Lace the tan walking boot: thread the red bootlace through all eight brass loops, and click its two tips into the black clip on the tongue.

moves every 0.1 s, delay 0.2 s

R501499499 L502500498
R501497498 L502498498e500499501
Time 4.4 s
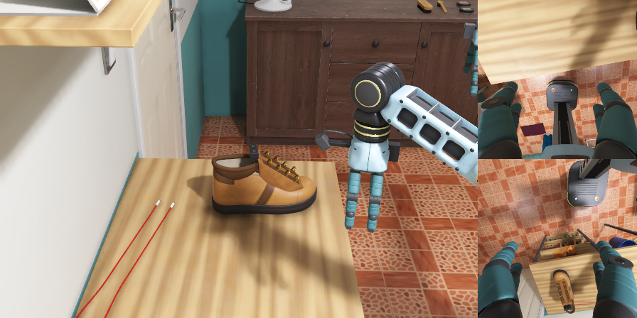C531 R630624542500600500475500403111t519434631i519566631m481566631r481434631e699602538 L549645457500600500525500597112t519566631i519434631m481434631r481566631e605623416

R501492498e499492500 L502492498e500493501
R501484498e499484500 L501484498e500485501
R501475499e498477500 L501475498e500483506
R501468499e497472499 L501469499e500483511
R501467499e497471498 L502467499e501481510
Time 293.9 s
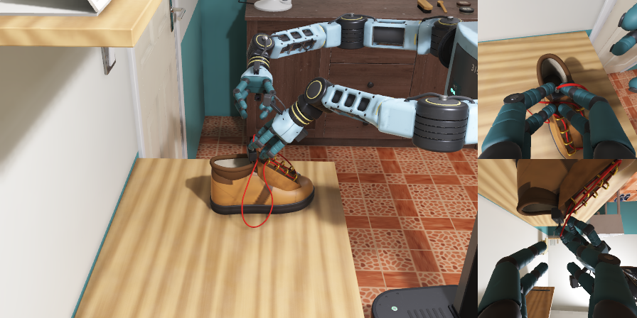C531 R506657576488541409599500487030t518477631i519523631m481523631r481477631e583634658 L508674556435573520527498596005t519510630i519490629m481491629r481509629e590621483

Lt500495500i500504500m500503500r500496500
Lt500495500i500504500m500504500r500495500
Lt500495500i500504500m500504500r500495500
Lt500500499i500499500m500504500r500495500
Lt500501499m500504500r500495500
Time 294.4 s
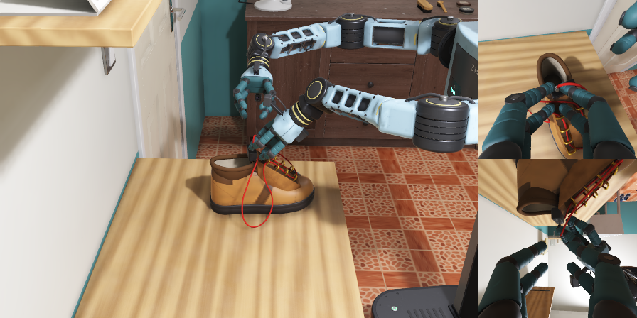C531 R506657576488541409599500487030t518477631i519523631m481523631r481477631e583634657 L509674555435573520527497596004t519510631i519489631m481490631r481509631e590621483

Lm500504500r500495500
Lm500505500r500494500
Lm500506500
Lm500507499
Lt500498500i500504499m500506497r500493497
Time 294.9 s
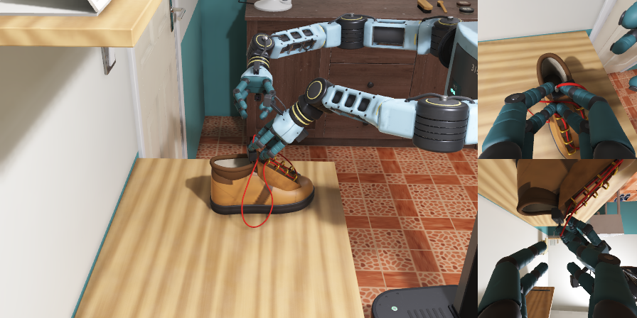C531 R506657575488541409599500487030t518477631i519523631m481523631r481477631e583634657 L509674555435573520527498596006t519511631i519488631m481492632r481505632e590621483

Lt500493497i500511495m500514492r500485492
Lt500489495i500518492m500520488r500478487
Lt500488494i500519490m500522487r500476486
Li500518491m500522488
Lr500477487
Lt500489495
hold
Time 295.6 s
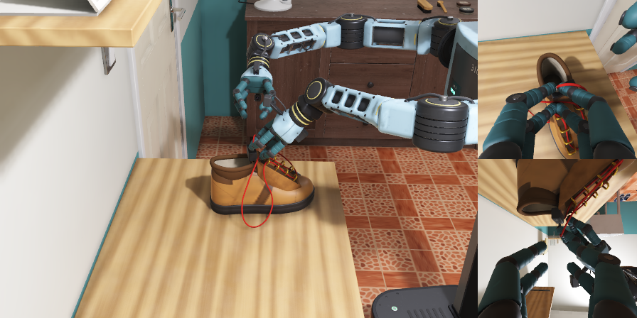C531 R506657575488541409599500487030t518477631i519523631m481523631r481477631e583634658 L509674555435573520527497596001t519508630i519491630m481494632r481504632e590621483

hold
L501499499500500497500t500482490i500528483m500531479r500468477
L500498499501500494500t500475484i500537472m500541466r500459464
L500498500501500492500t500474483i500538471m500541465r500458463
L500499500501500493500
L500500500501500495500t500480488i500532478m500536473r500463471
L501502500t500485493i500525486m500529482r500470480
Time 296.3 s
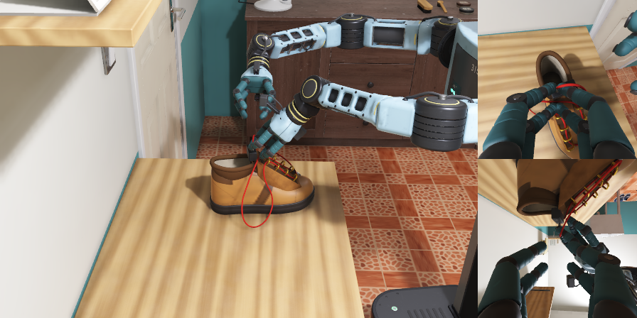C531 R506657576488541410599500487030t518477631i519523631m481523631r481477631e583634658 L508674555440578521527495596000t518507629i519492630m481494632r481504632e589621484

L501503500t500489495i500519490m500523487r500476486
L501505500t500486493i500523487m500527483r500472482
L501506500t500483491i500527484m500531479r500468478
L501507500t500481489i500530480m500534475r500465473
Lt500478487i500533476m500537471r500462469
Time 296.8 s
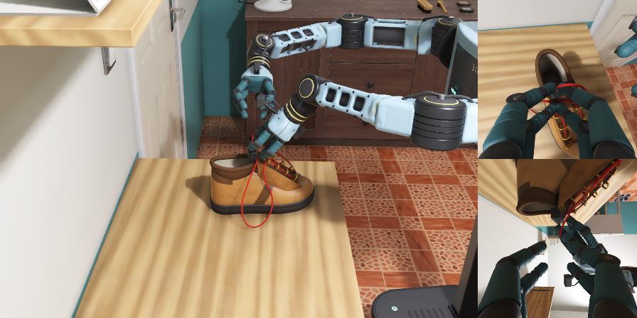C531 R506657575488541410599500487030t518477631i519523631m481523631r481477631e583634657 L508674556443579521527493596000t519508629i519491630m481494632r481504632e589621485

Lt500476485i500536472m500540467r500459465
Lt500475484i500538471m500541465r500458463
hold
hold
L501500500
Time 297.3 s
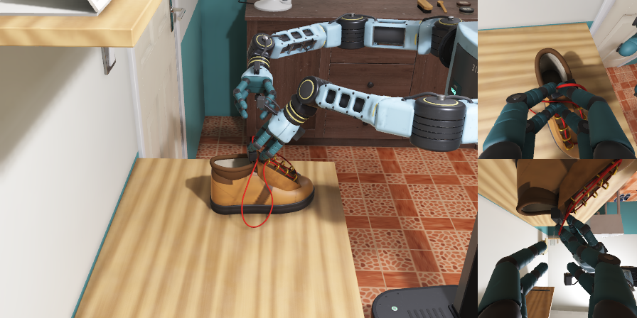C531 R506657575488541410599500487030t518477631i519523631m481523631r481477631e583634657 L508675556442579521527493596000t519507629i519492630m481494632r481503632e589622485

L502498499
hold
L502498500
L502498500t500480488i500532478m500536473r500463471
Lt500485493i500525486m500529482r500470480
Lt500490496i500518491m500523487r500476486
